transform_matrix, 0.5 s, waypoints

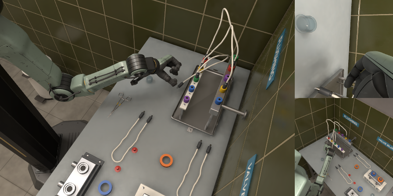R 706 49 962, 74 -25 -63, 22 97 -12, 16, tips 22 31 128, 23 81 131, 8 53 89, -13 49 79. Base. Camera 521 -584 1770, 4 55 -83, 100 -7 0
matrix: -0.638 0.225 0.736 0.706 0.054 0.967 -0.248 0.049 -0.768 -0.119 -0.630 0.962; gripper: 0.016; thumb: 0.022 0.031 0.128; index: 0.023 0.081 0.131; middle: 0.008 0.053 0.089; ring: -0.013 0.049 0.079
base: 0.000 0.000 0.000

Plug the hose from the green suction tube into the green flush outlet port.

matrix: -0.823 0.218 0.524 0.734 0.010 0.929 -0.370 0.053 -0.568 -0.299 -0.767 0.952; thumb: 0.022 0.032 0.129; index: 0.023 0.080 0.131; middle: 0.008 0.052 0.089
base: 0.000 0.000 -0.001
